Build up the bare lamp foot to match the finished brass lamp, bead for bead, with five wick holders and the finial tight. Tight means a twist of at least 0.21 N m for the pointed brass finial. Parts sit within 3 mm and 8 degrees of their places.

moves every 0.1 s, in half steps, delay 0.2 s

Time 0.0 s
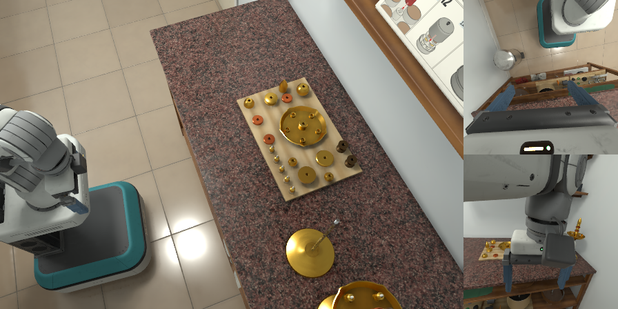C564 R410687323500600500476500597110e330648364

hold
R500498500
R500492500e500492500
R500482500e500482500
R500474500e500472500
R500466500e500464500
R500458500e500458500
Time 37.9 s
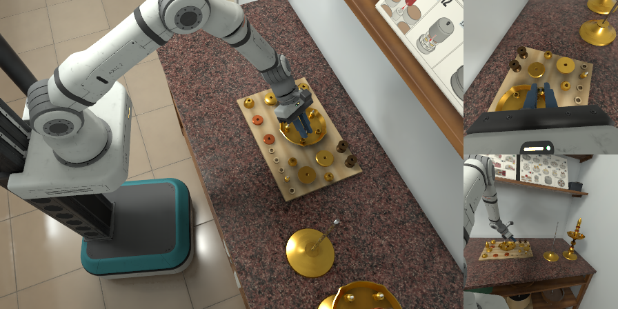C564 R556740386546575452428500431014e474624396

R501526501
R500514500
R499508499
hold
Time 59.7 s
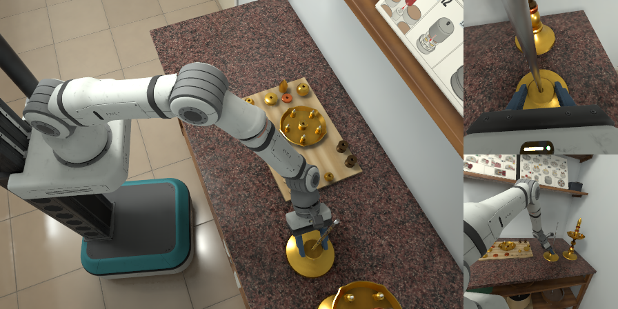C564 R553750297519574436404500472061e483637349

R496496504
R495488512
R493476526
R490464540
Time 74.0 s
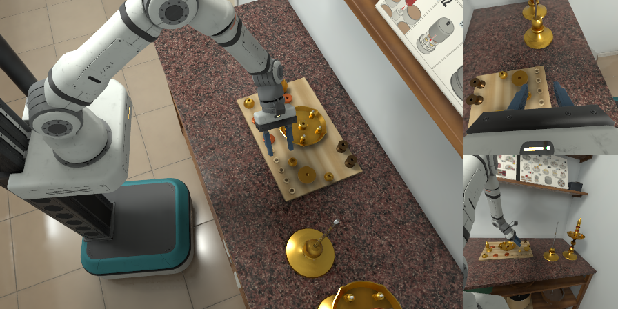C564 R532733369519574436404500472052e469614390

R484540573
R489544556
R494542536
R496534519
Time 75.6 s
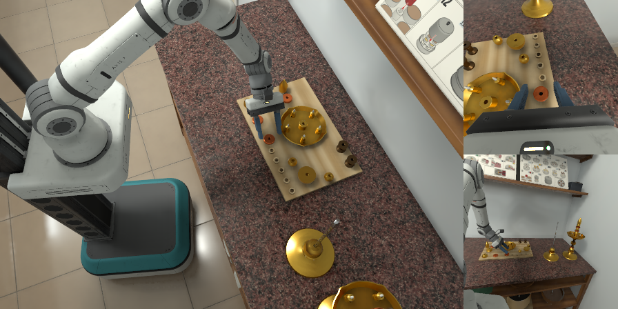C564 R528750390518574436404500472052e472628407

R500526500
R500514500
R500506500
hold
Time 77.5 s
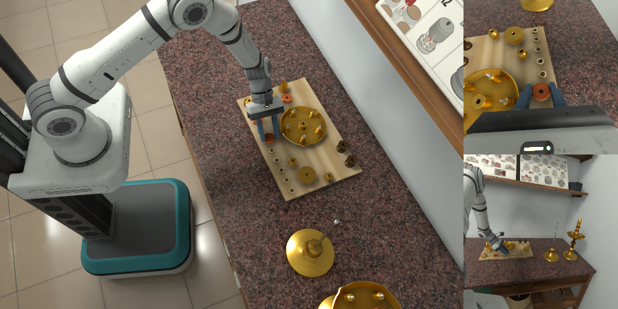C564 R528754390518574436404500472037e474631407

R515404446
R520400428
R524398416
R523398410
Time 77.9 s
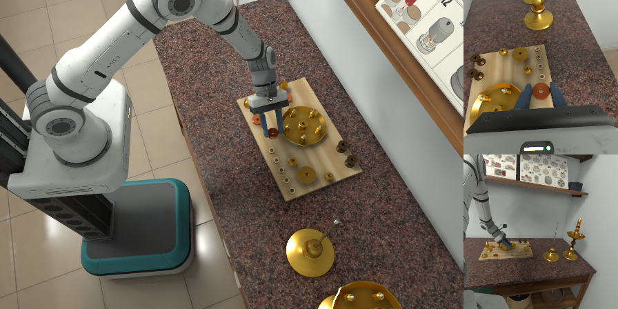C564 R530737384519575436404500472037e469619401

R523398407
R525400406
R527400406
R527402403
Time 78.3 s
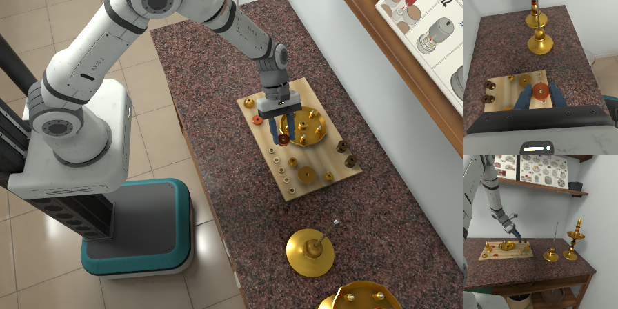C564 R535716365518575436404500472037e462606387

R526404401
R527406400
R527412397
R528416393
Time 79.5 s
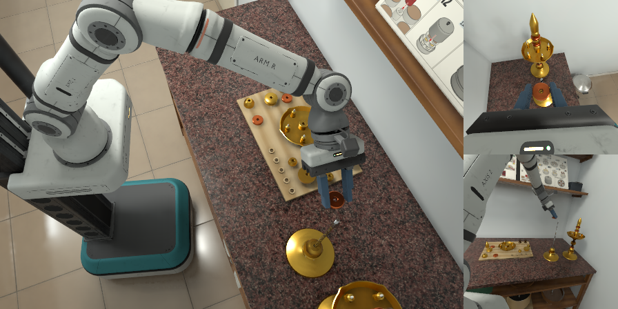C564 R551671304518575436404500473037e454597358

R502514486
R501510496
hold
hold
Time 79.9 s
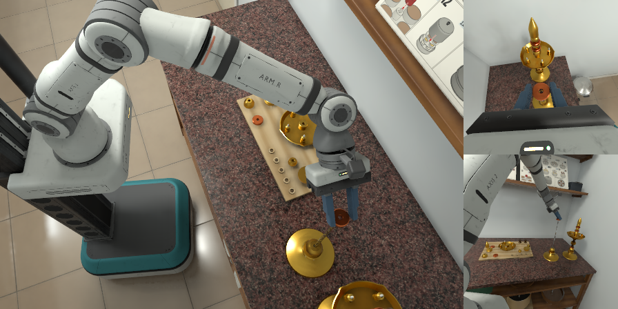C564 R552674297518574436404500472037e457600354

hold
hold
R500502500
R499506501
R499510501
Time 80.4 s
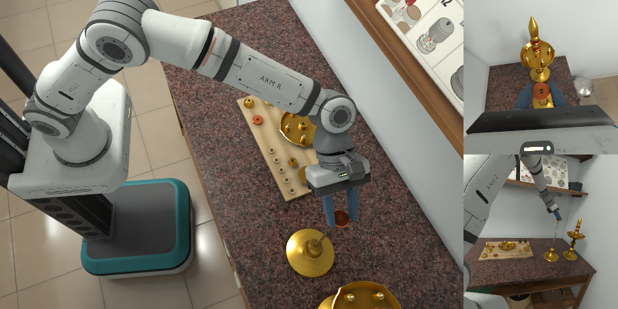C564 R552675297518574436404500472037e457600354

R500510500
R500510500
R500508500
R500506500
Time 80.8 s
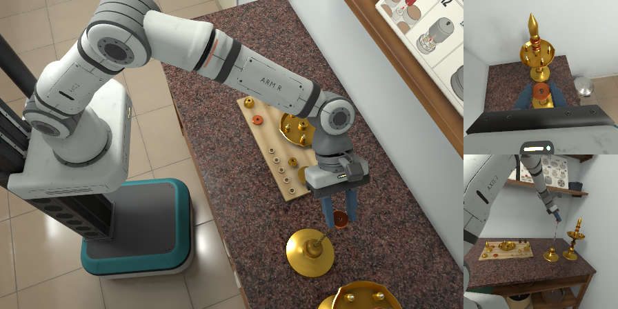C564 R552677297518574435404500472037e457600354

hold
hold
hold
R500512500
R499528501
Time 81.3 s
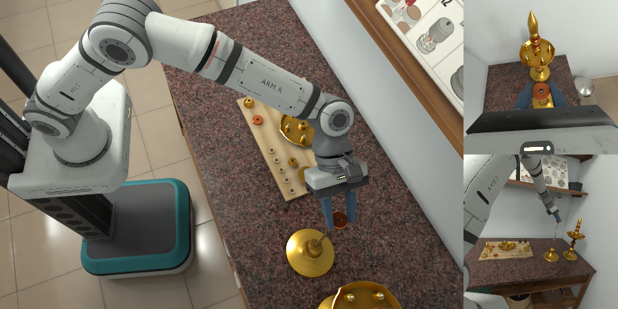C564 R552678297518574436404500473037e458601354

R499556501
R500576500
R500592500
R497600500
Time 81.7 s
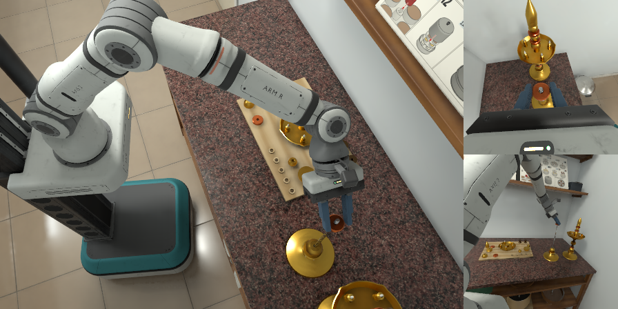C564 R552686297518574436404500473037e460602354

R497600500
R499600501
R500600500
R499600501
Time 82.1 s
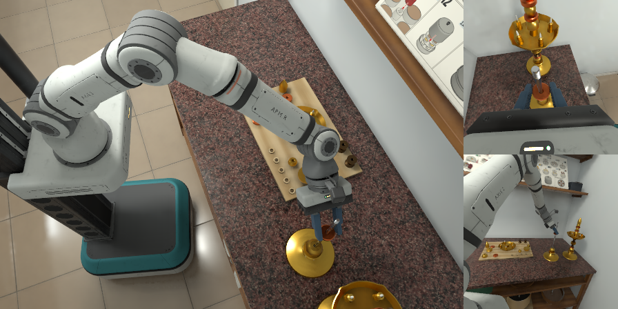C564 R552706297518574435404500473037e466610352

R499598501
R499594501
R499578501
R497558500
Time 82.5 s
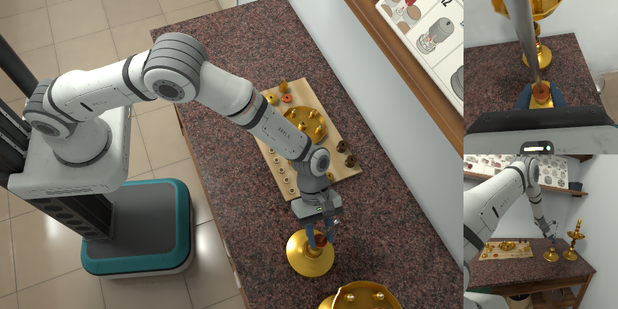C564 R552727297518574435404500473037e474620351

R497534500
R499516501
R499504501
hold
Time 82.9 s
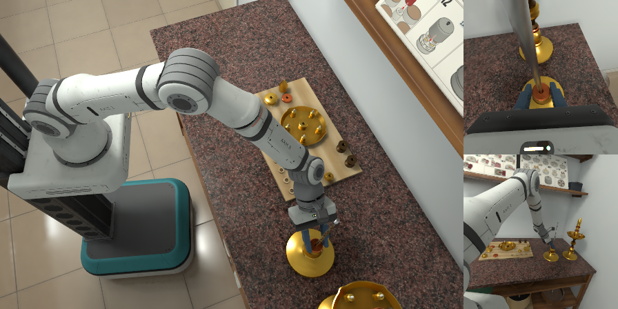C564 R552738297519574435404500472037e479628350

hold
R500500500500500500500
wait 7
R500500500500500500511
hold
hold
hold
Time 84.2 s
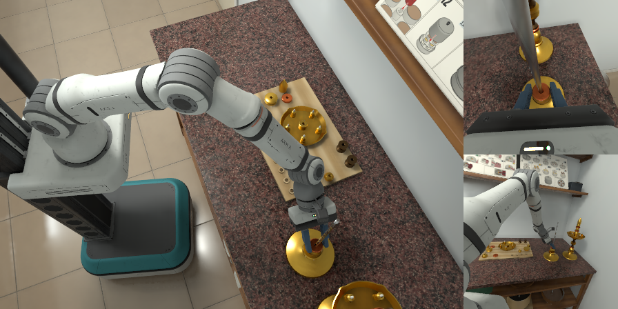C564 R552738297519574435404500473037e479628350

R499498501
R497494506
R495486514501498501500
R493472526
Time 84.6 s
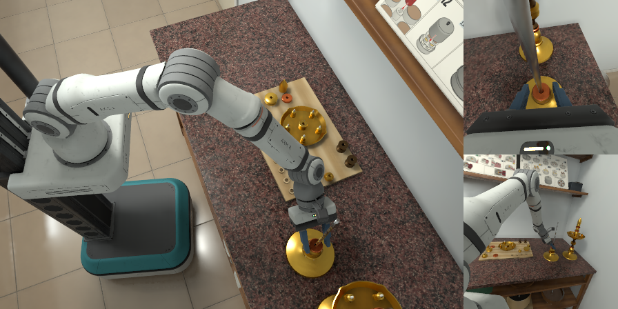C564 R552738297518574435404500473048e479628350

R493460540
R498456558500498500500
R506458573500494500497
R519468588500492500500
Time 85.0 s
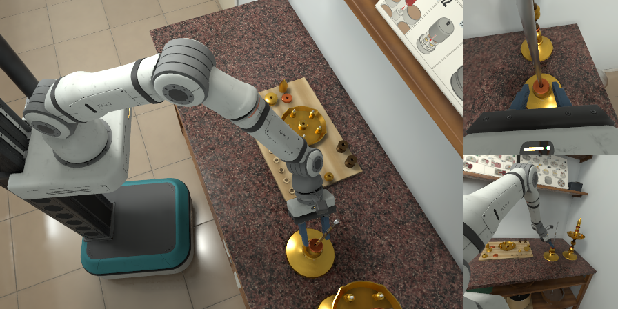C564 R551733302519574436404500472048e477624353

R532478598500490500500
R542494604500490500500
R547504606500490500500
R551512604500492500500
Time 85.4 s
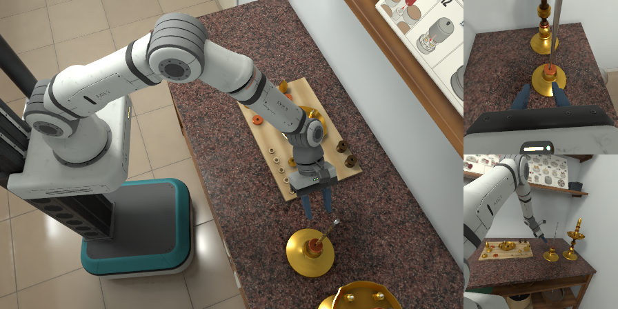C564 R555726319522574437406500467045e475619362

R554514604500492500500
R555518603500492500500
R555522603501490499500
R556526601501490499500
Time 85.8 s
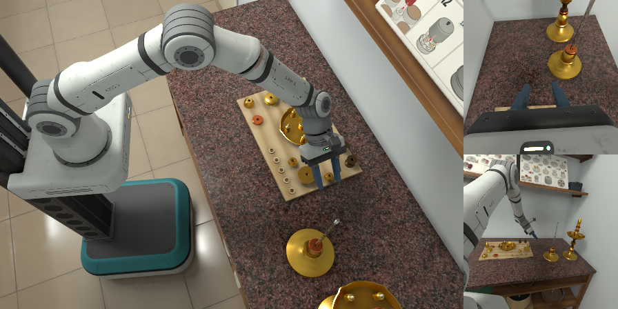C564 R565728341526574438408500461045e479625374

R556530598500490500500
R555534597500490500500
R550538590500490500500
R543542575501490499500
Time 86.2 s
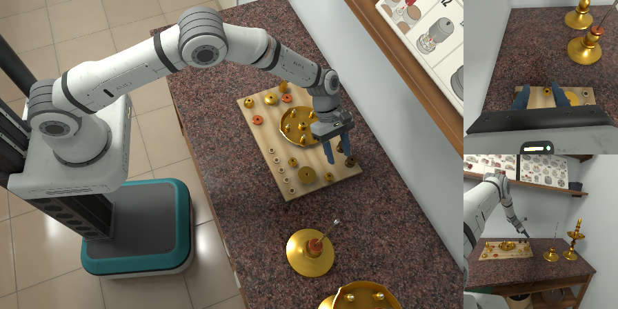C564 R576733362530574440411500455045e484637385

R535544557501490499500
R523542537501492499500
R514534521500494500500
R506522508
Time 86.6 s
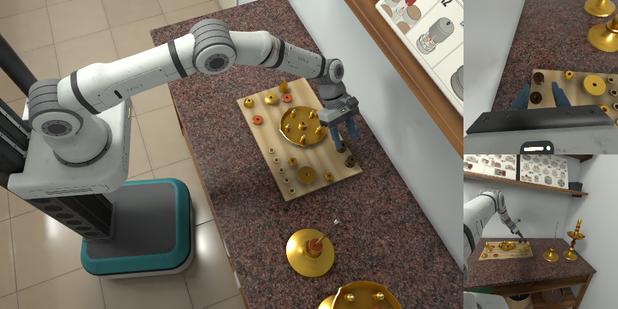C564 R586741378534574442414500449045e487653393

R501512501
hold
hold
hold
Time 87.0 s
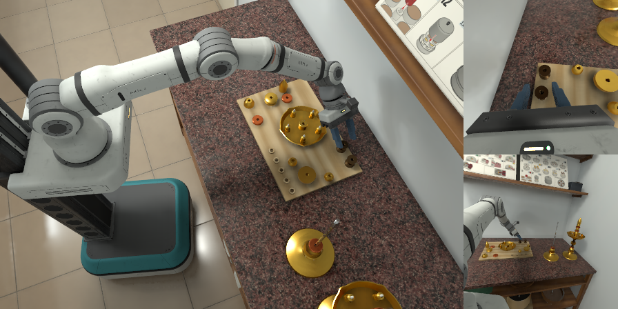C564 R587747381535574443415500447045e488659394

R500500500
hold
R499504501
R499508501
R500518500
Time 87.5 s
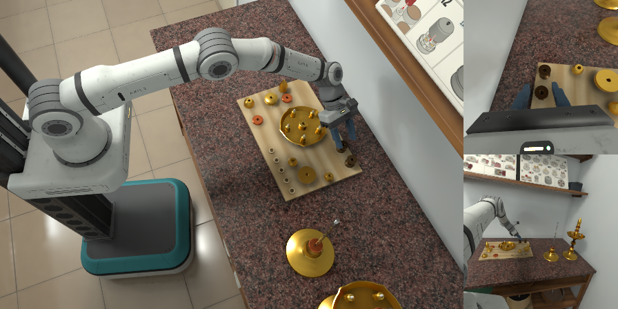C564 R587747380535574443415500447045e488659394

R500530500
R499538499
R499538499
R500528500
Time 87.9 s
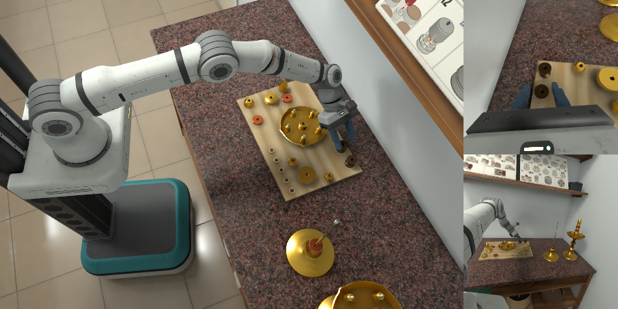C564 R588749381535574443415500447045e488662394

R500518500
hold
R500502500
R500500500500500500475
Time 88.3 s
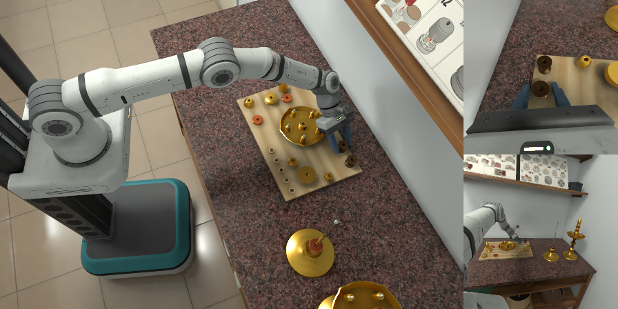C564 R587757381535574443415500447045e489667394

hold
hold
hold
hold
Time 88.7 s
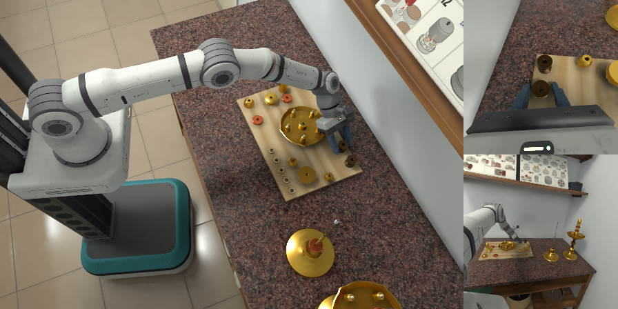C564 R588757381535574443415500447045e489668394

hold
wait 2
R500492500
R499482499
R499464499
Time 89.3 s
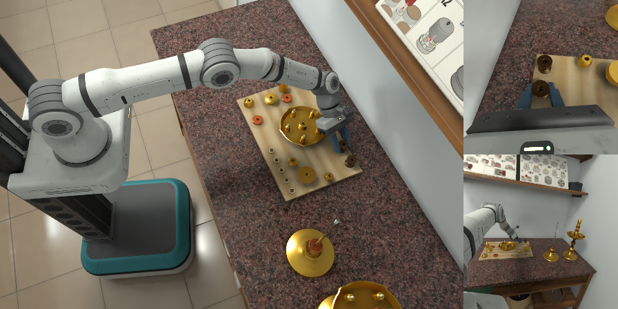C564 R588757381535574443415500447032e489667394

R498448496
R494430486
R485418472
R476408453500502500500
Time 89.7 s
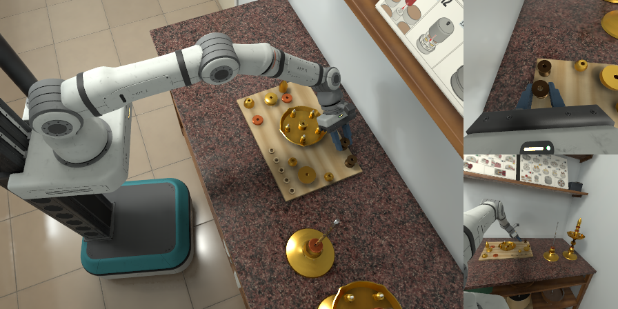C564 R587751380535574443415500447031e488662394

R468404438
R462402424500504500500
R459400418500504500500
R456400415500506500500
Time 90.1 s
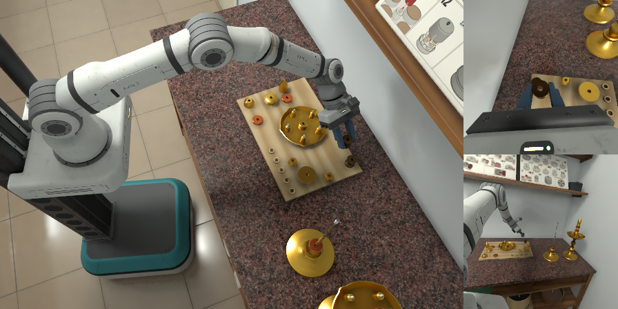C564 R583733372535574443415500447031e485642389

R458402415
R458402415499504501500
R458404412499506501500
R457404411500506500500
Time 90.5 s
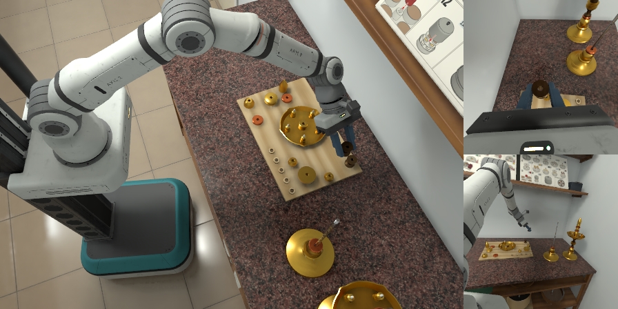C564 R574713355534574442414501450031e476621379

R458406410500506500500
R458408407500508500500
R460412405500508500500
R461420404500510500500
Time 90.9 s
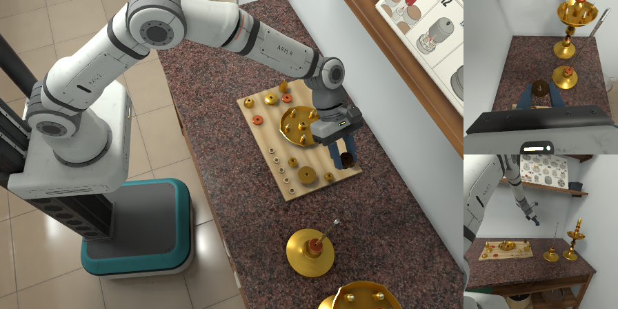C564 R566694336532574441412500453031e466607370

R464428404499512501500
R468444408499514501500
R474460413500514500500
R479480426500514500500
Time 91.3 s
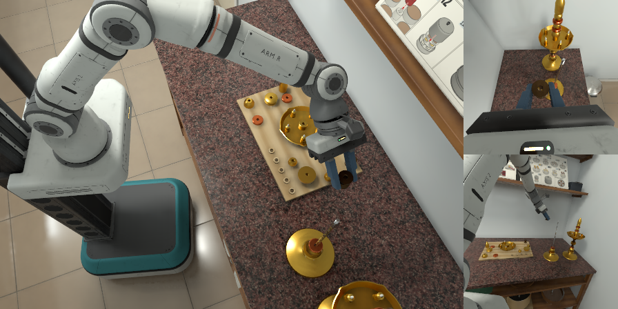C564 R557677317528575439409500459031e457598362

R483494438500514500500
R491506456499512499500
R493512472499508499500
R497512486499504501500
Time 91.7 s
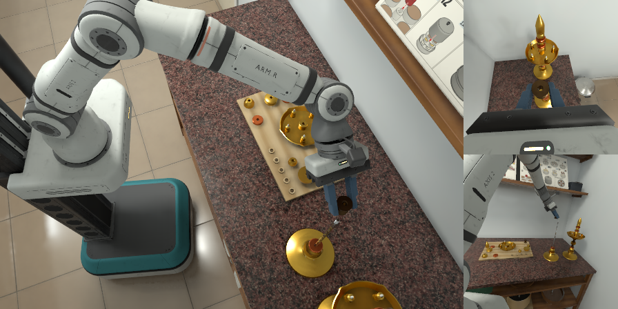C564 R553672301521575437405500468031e455598356

R498508496
R500504500
hold
hold
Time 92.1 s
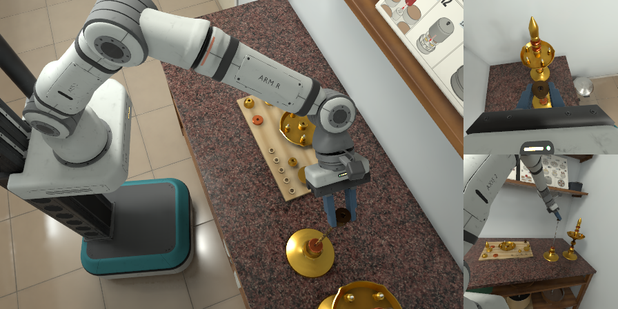C564 R552675297518575436404500472031e457600354

hold
R500502500
R501506501
R500510500
R499510501
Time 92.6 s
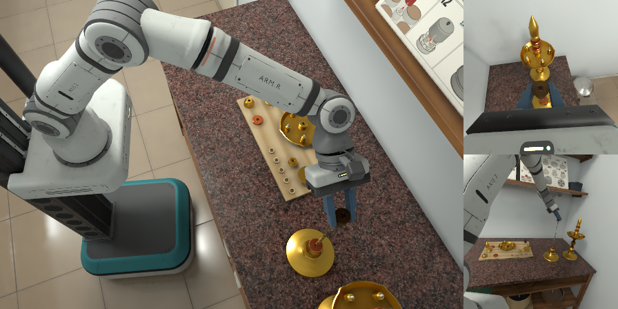C564 R552675297519574436404500472031e457600354

R499510501
R500508500
R500506500
hold
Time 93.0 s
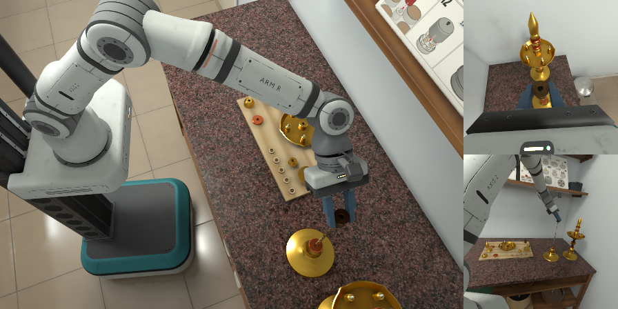C564 R552677297519574436404500472031e457600354

hold
hold
R500510500
R500526500
R499552501
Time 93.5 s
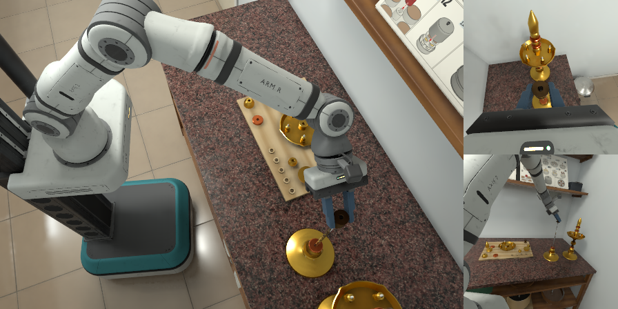C564 R552678297519574436404500472031e458600354

R499574501
R499588501
R500594500
R500596500
